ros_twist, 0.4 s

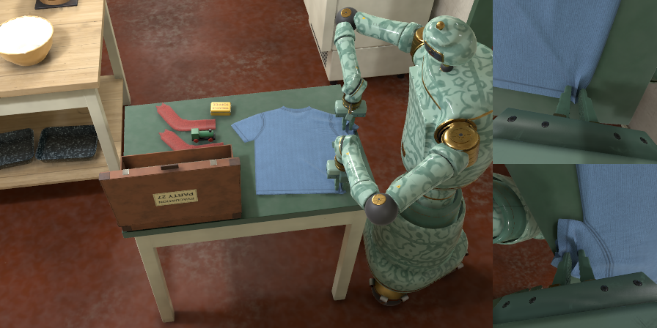R 342 -146 14, 0 -1 -100, 100 0 0, 15. L 398 146 14, 0 0 -100, -100 -1 0, 15. Base. Camera 687 1314 1542, 2 -64 -77, -100 -1 -2

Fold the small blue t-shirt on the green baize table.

right_twist: {linear: {x: 0.009, y: -0.001, z: 0.000}, angular: {x: -0.01, y: 0.00, z: 0.00}}
right_gripper: {position: 0.007}
left_twist: {linear: {x: 0.010, y: 0.001, z: 0.000}, angular: {x: 0.00, y: -0.01, z: 0.00}}
left_gripper: {position: 0.008}
cmd_vel: {linear: {x: 0.000, y: 0.000}, angular: {z: 0.000}}
